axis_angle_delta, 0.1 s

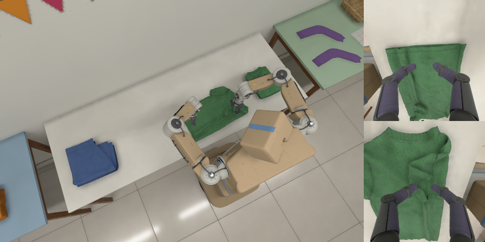R 370 -145 70, 0 0 -100, -100 1 0, 30, tips 0 -24 146, 0 23 147. L 416 182 102, 0 0 -100, 100 0 0, 35, tips 0 26 146, 0 -25 146. Base. Camera -10 423 1512, 30 -12 -94, -44 -90 -2

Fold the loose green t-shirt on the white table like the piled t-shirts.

right position: -0.1 0.0 0.0; gripper: 2.9; thumb: 0.0 0.0 0.0; index: 0.0 0.0 0.0
left position: -0.1 0.0 0.0; gripper: 3.5; thumb: 0.0 0.0 0.0; index: 0.0 0.0 0.0
base: 1.1 0.0 0.0
